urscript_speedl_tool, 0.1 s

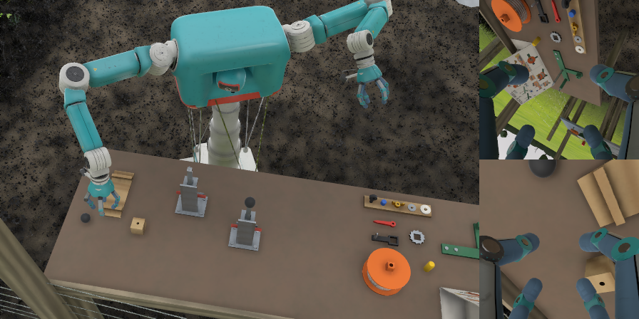R -397 1512 812, -5 96 -27, 99 7 9, 52, tips 0 -32 123, 32 0 123, 0 33 124, -33 0 123. L 547 1265 1127, 35 70 -62, -34 71 62, 74, tips 0 44 123, 43 0 123, 0 -43 123, -43 0 123. Base. Camera 2458, 4 83 56, 100 -5 0

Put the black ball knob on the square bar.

speedl(in_tool([0.039, -0.199, 0.098, -0.04, 0.67, 1.11]), a=5) # right
rq_move(150) # right
set_thumb([0.000, 0.000, 0.000]) # right
set_index([0.000, 0.000, 0.000]) # right
set_middle([0.000, 0.000, 0.000]) # right
set_ring([0.000, 0.000, 0.000]) # right
speedl(in_tool([0.000, 0.000, 0.000, 0.00, 0.00, 0.00]), a=5) # left
rq_move(105) # left
set_thumb([0.000, 0.000, 0.000]) # left
set_index([0.000, 0.000, 0.000]) # left
set_middle([0.000, 0.000, 0.000]) # left
set_ring([0.000, 0.000, 0.000]) # left
set_base([0.000, 0.000, 0.00])
